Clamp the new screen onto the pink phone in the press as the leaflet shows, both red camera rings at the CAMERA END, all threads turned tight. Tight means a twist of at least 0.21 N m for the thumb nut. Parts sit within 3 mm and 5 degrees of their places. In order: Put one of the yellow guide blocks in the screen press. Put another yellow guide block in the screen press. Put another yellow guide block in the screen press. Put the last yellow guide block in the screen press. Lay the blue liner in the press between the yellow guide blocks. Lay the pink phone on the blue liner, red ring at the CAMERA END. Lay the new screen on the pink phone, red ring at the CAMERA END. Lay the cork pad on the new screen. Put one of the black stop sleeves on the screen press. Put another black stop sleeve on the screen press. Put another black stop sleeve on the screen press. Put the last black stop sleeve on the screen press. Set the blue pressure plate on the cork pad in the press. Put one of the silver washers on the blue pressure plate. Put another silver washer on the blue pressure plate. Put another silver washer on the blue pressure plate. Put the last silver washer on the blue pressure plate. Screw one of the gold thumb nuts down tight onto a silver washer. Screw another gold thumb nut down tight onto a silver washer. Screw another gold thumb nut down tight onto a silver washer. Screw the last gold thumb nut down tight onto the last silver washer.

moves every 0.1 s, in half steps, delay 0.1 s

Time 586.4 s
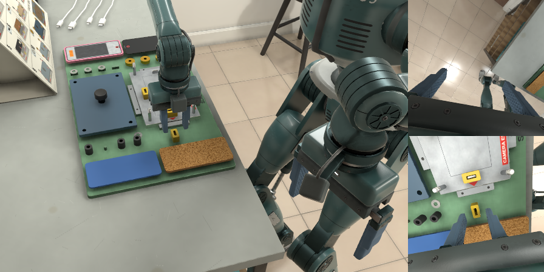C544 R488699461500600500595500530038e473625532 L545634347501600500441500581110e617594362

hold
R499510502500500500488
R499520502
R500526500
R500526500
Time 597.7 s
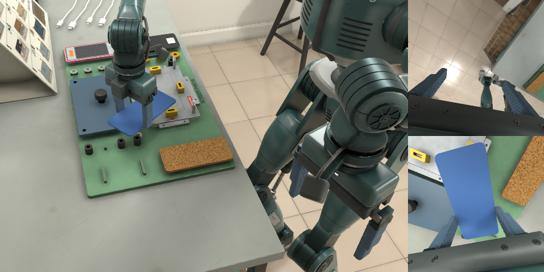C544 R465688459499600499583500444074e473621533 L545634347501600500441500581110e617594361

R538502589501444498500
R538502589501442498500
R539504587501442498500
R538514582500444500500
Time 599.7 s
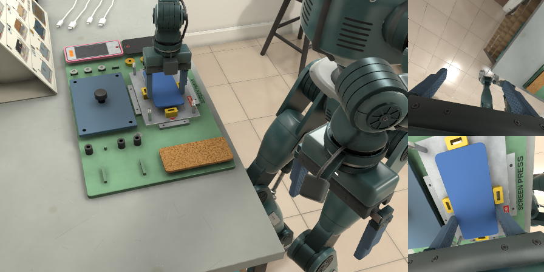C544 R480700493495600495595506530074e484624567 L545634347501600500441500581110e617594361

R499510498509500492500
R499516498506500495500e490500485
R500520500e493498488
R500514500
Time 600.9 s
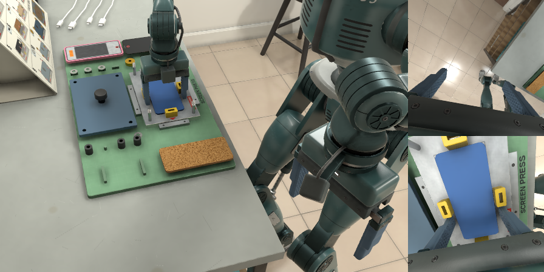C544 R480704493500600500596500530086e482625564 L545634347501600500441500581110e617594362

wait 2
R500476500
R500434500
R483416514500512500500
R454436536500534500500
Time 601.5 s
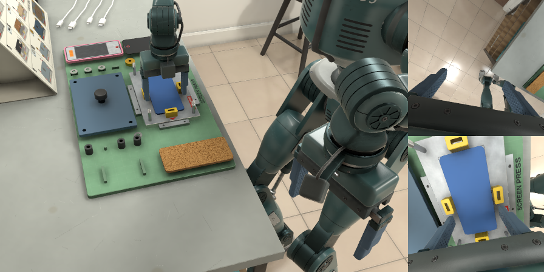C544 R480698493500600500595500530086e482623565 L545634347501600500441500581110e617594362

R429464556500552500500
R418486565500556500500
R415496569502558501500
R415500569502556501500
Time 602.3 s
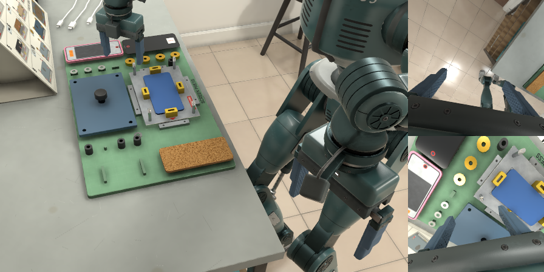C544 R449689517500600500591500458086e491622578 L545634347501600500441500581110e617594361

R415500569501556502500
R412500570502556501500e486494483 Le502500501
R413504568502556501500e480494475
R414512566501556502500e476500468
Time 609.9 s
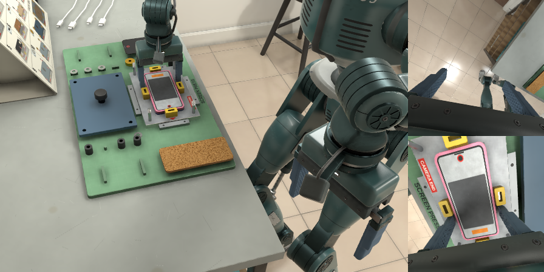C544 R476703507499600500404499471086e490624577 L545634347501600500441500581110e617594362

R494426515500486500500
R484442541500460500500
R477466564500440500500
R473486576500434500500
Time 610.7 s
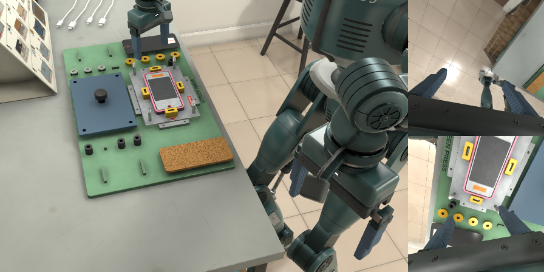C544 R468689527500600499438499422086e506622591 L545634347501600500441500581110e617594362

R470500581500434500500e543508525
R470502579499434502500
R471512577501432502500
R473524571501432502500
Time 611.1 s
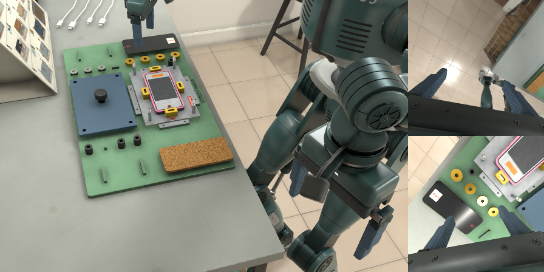C544 R461689547500600500487500401086e517623598 L545634347501600500441500581110e617595362

R480536553500442500500
R490542526500452500500
R498534506502468501500
R501518498502486501500
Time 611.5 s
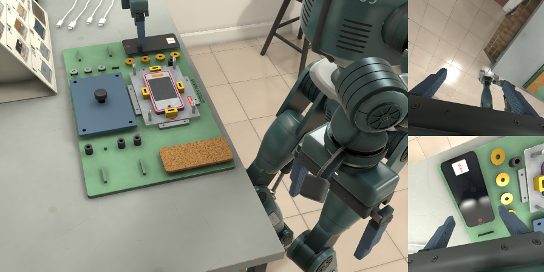C544 R458696556500600500527500404086e517622598 L545634347501600500441500581110e617595362

R501504498
hold
hold
R499520502
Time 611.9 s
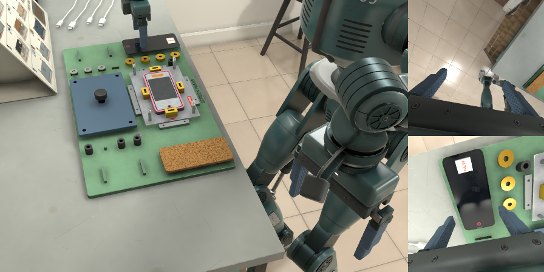C544 R458698555500600501530501404086e517622598 L545634347501600500441500581110e617595362

R501540502
R501538502
R500522500
R500510500
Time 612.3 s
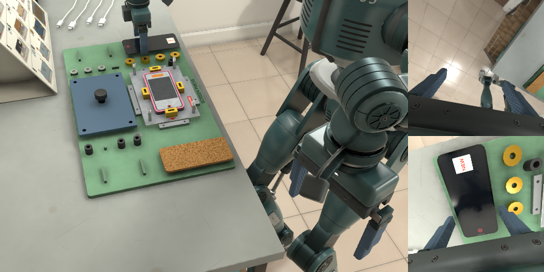C544 R458704556500600501530501404086e515622597 L545634347501600500441500581110e617595362

hold
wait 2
R500500500500500500460
R500500500500500500460
R500500500500500500460
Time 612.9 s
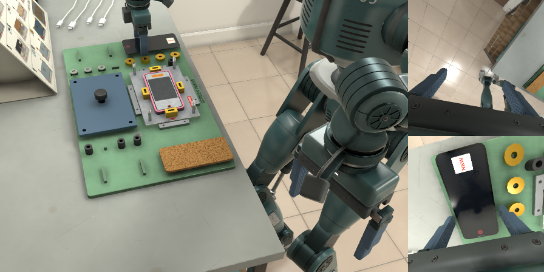C544 R458705556500600501530501404086e515622597 L545634347501600500441500581110e617595362

R500500500500500500460
R500500500500500500490
R500500500500500500490
R500500500500500500490
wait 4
R500452500e519506508
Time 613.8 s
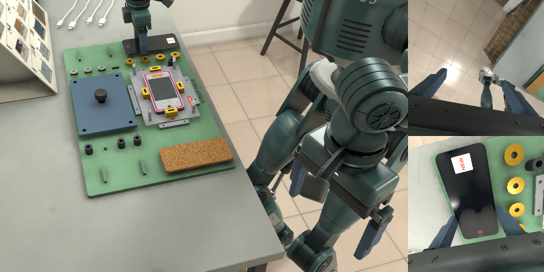C544 R458705556500600501530501404075e515622597 L545634347501600500441500581110e617595362

R502410494500496500500e529508515
R512414468500476500500
R522450440500456500500
R526476418500444500500
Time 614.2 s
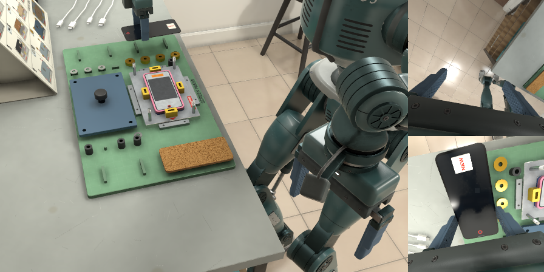C544 R460691552499600500540501408075e518623598 L545634347501600500441500581110e617595362

R530490413501442498500
R533496412501442498500
R533500412498444499500
R533500410498444499500
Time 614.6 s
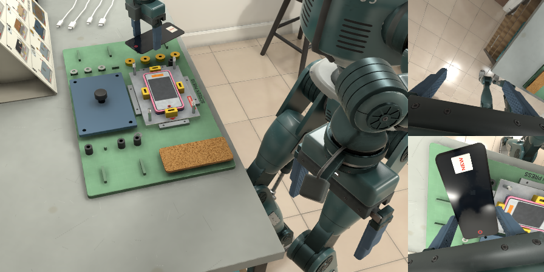C544 R466689533499600501574501432075e511622594 L545634347501600500441500581110e617595362

R531500411498444499500
R531500411500442500500
R531500411500442500500
R533500412500444500500e439494438 Le498500499
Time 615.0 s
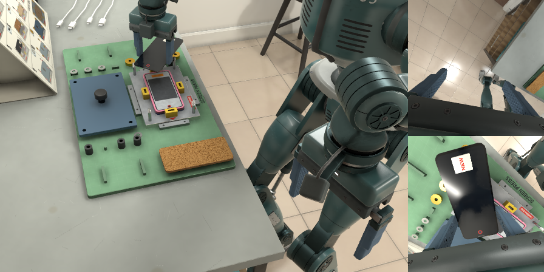C544 R472689514499600500595501468075e499622586 L545634347501600500441500581110e617594362

R532502414498444499500
R528514419500444500500
R526528428500446500500
R516540455500454500500
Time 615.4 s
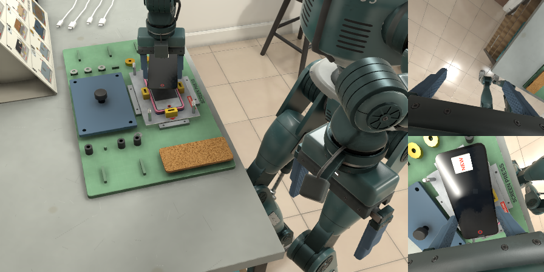C544 R479691497499600501600501509075e486621572 L545634347501600500441500581110e617595362

R505542483498466499500
R500530500498482499500
hold
hold
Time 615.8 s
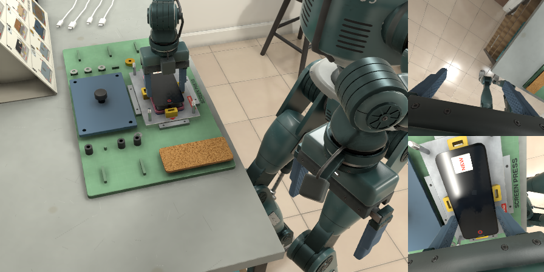C544 R480698493500600500595501530075e482624565 L545634347501600500441500581110e617595362

hold
R502502501498500493500
R502506499498500487500
R501508498497500489500
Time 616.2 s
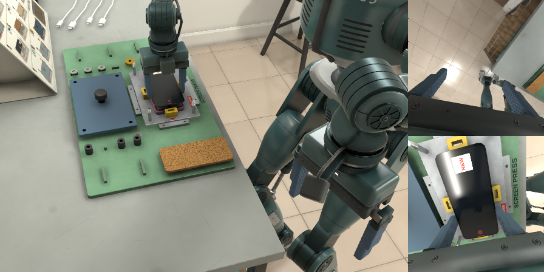C544 R480698493504600499595496530075e483624566 L545634347501600500441500581110e617595362

R501510498
R498506501
R494504505
R495504503501500504500
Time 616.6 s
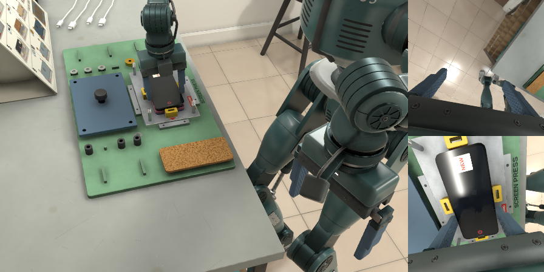C544 R480700493506600498595495530075e483624566 L545634347501600500441500581110e617595362

R498506501502500507500
R500508500503500509500
R501508498502500509500
R502506499500500506500
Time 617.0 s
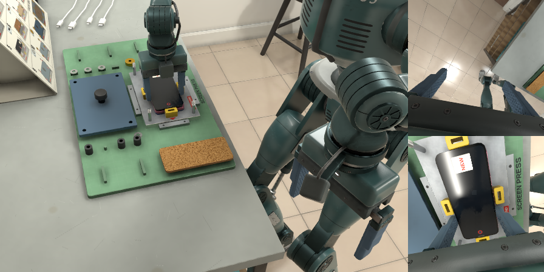C544 R480701493501600500596499530075e482625565 L545634347501600500441500581110e617595362

hold
hold
hold
R500500500500500500510
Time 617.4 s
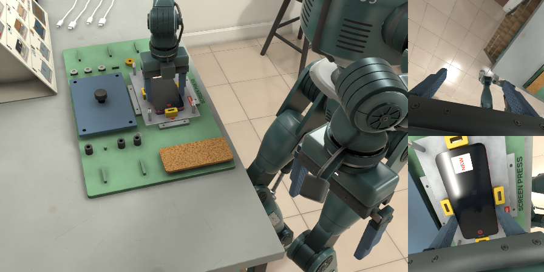C544 R480701493499600499596501530075e482625565 L545634347501600500441500581110e617595362

hold
hold
hold
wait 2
R500482500
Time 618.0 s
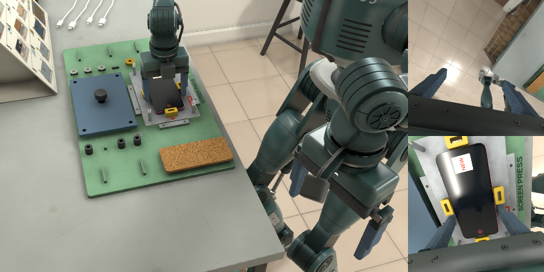C544 R480701493499600499596501530085e482625565 L545634347501600500441500581110e617595362

R500450500e503480505
R505434485500514500500e495474494
R511446457500540500500
R518468434502558499500
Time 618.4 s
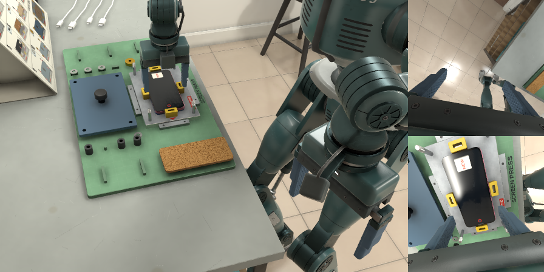C544 R481691489499600499599501517085e481621563 L545634347501600500441500581110e617595362

R521486423502566499500
R523496417500568500500
R525500418500566500500
R523500417500566500500e479498410
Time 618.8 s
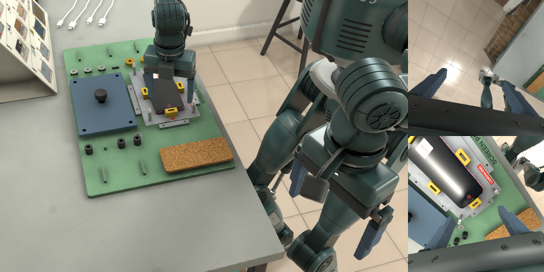C544 R485689474500600500597500475085e476621550 L545634347501600500441500581110e617595361

R523500417500566500500
R523500417498566501500
R523502417498566501500
R522512421500566500500
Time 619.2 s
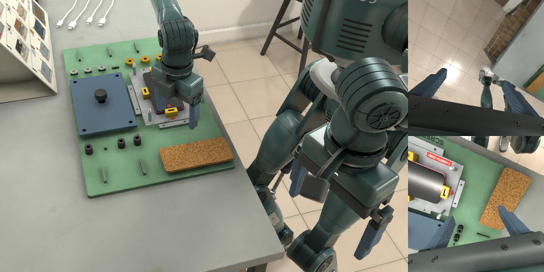C544 R490689456500600500575500434085e473621531 L545634347501600500441500581110e617594362

R520524427500566500500
R514536446498560499500
R507542475498548501500
R501534496499530502500
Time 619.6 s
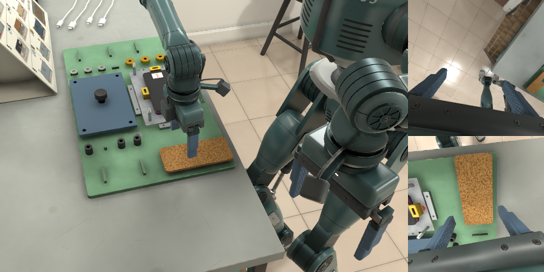C544 R493694443500600500538500408085e474625515 L545634347501600500441500581110e617594362

R499518502500514500500
hold
hold
hold
R500518500
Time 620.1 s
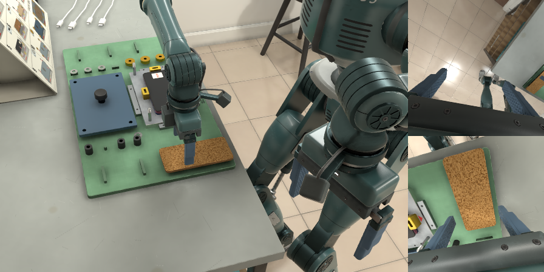C544 R493698443500600500529500404085e474628514 L545634347501600500441500581110e617594362

R501536498
R501538498
R501526498
hold
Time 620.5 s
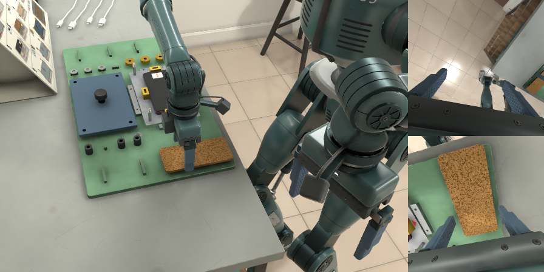C544 R493704443500600500529500404085e474631513 L545634347501600500441500581110e617594362

R500504500
R498500499498500501500
Re499494504
hold
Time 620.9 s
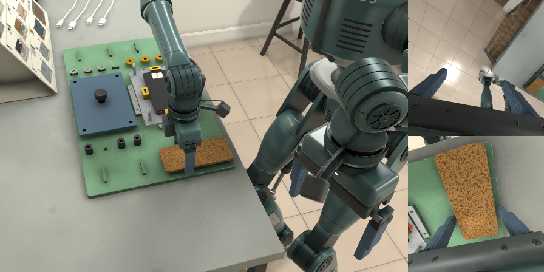C544 R493705443500600499529499404085e475632514 L545634347501600500441500581110e617594362

hold
R502500501500500500460
R502500501500500500460
R500500500500500500460
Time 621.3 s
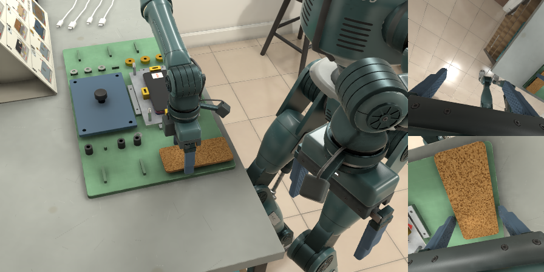C544 R494705443499600499529499404080e474631514 L545634347501600500441500581110e617594361

R500500500500500500460
R500500500500500500490
R500500500500500500490
R500500500500500500490
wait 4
R500452500
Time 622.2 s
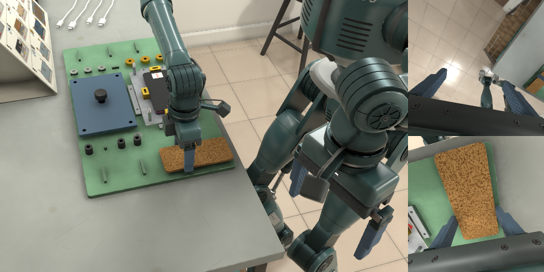C544 R494705443499600499529499404074e474631514 L545634347501600500441500581110e617594361

R499408504500496500500
R492412527500474500500
R485448556502448499500
R480478575502436499500
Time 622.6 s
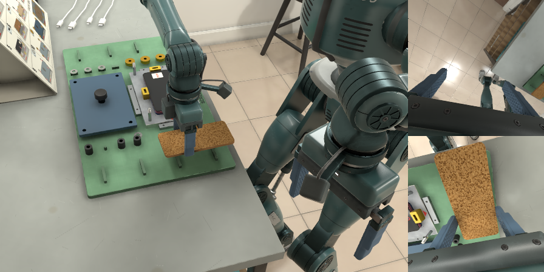C544 R493690447499600499541499409074e473623521 L545634347501600500441500581110e617594361

R476492580502434501500
R477498585500434500500
R477498583500434500500
R477500583502434501500e512490585
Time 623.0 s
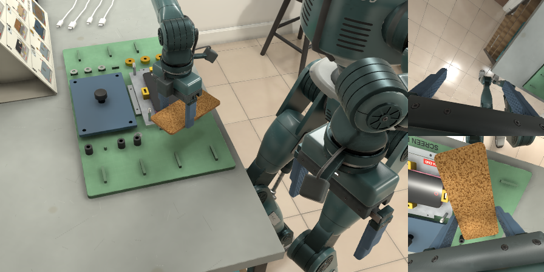C544 R488688461499600499575500434074e473622535 L545634347501600500441500581110e617594361

R477502583502434501500e517492582
R477502583502434499500e523496584
R478504581501434498500e529500586
R480516575500434500500e532504574
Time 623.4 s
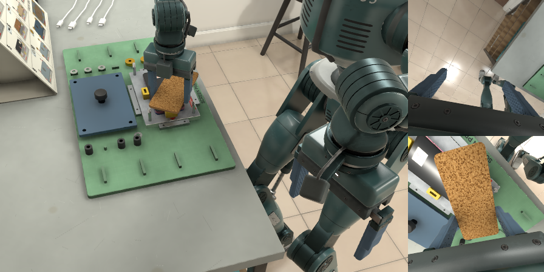C544 R484689479499600500597501476074e477621553 L545634347501600500441500581110e617595361

R482530566500436500500e530508561
R490540541502446501500e516506532
R495540515502460501500e503512503
R500526500500478500500e497506495
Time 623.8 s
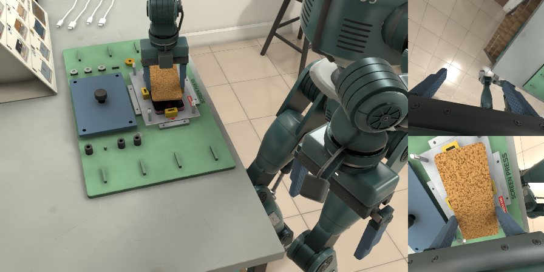C544 R480695493499600500597501523074e482623565 L545634347501600500441500581110e617595362

R501510498e499504496
hold
hold
R498504499495500503500
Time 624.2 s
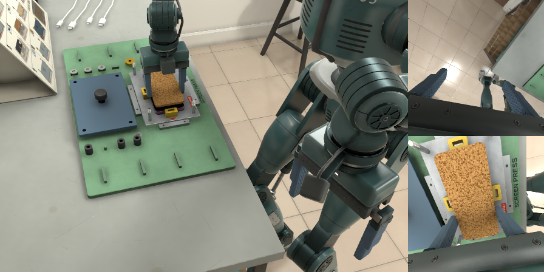C544 R480697492500600500596500529074e482623565 L545634347501600500441500581110e617595362

R498506499492500506500
R500508500493500504500
R500508500
R502506501
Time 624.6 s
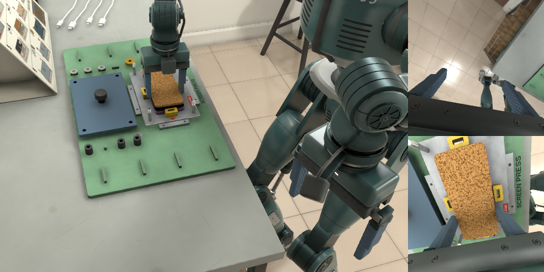C544 R480699492497600495596504529074e483624567 L545634347501600500441500581110e617595362

R501504502
R501502502502500499500
R499504502505500497500
R500506500505500497500
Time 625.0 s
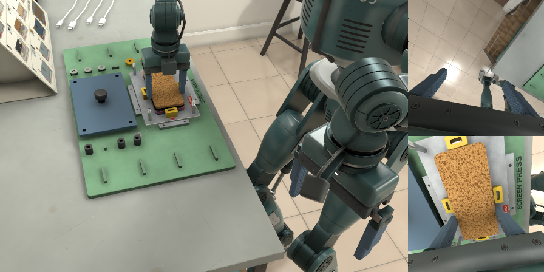C544 R480700493498600496596503529074e483624567 L545634347501600500441500581110e617595362

R501506498505500497500
R501504498503500497500
hold
hold
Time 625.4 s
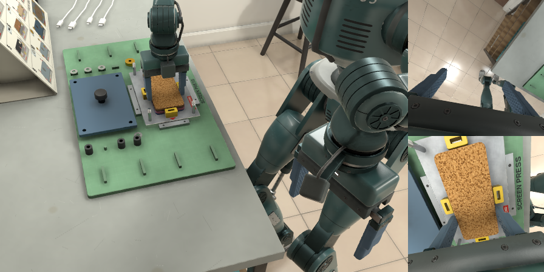C544 R480701492500600499596500529074e482624565 L545634347501600500441500581110e617595362

hold
R500500500500500500510
R500500500500500500509
hold
